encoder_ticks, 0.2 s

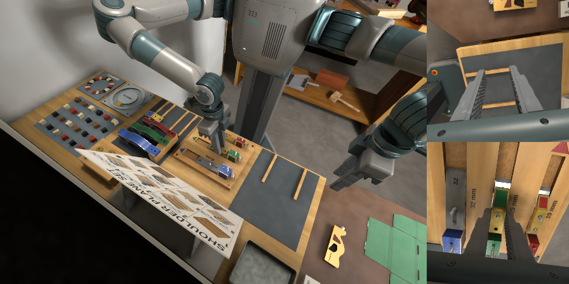R joints 97 17 -107 112 -91 62 5, 502 43 49, 0 21 -98, -100 2 0, 23. L joints 110 70 -103 118 -82 92 -44, 492 407 169, 0 0 -100, 100 -2 0, 40. Torso joints 729. Base. Camera 870 211 649, -51 -28 -81, -51 86 3
3147,2244,829,3323,1013,2748,2108,23,3299,2848,876,3395,1121,3092,1553,40,729,0,0,2048

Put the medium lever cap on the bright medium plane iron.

3143,2243,826,3323,1007,2746,2109,0,3299,2848,876,3396,1121,3092,1553,40,729,0,0,2048
